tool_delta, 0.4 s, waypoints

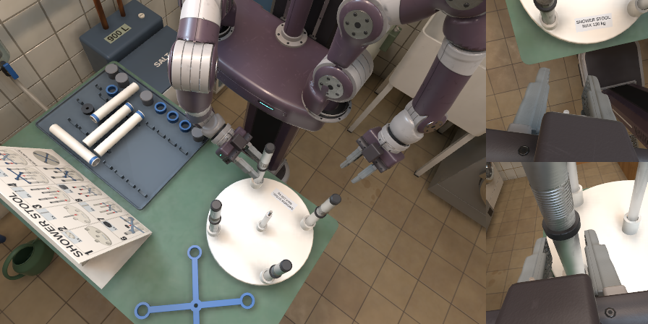R 133 837 369, 77 35 -54, -58 0 -82, 37. L 357 730 326, -35 92 -20, -51 -1 86, 37. Base. Camera 968, 9 90 42, 99 -10 0

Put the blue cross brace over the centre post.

R450511389486464511500 L574391557487493515500 B500500500
